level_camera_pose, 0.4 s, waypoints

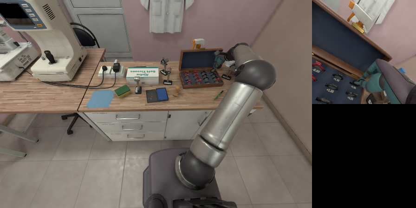R 436 519 710, 0 100 9, 3 -9 100, 0, tips 15 40 125, 16 53 126, 6 44 66, -10 41 59, -21 41 54. Base. Head -3 54. Camera 607, 0 81 58, 100 0 0
R609630427500600509503491600000t500500500i500500500m500500500r500500500l500500500 B500500500 E500500

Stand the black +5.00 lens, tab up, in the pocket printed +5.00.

R609631427501599512504488599000t501506497i501494497l501499501
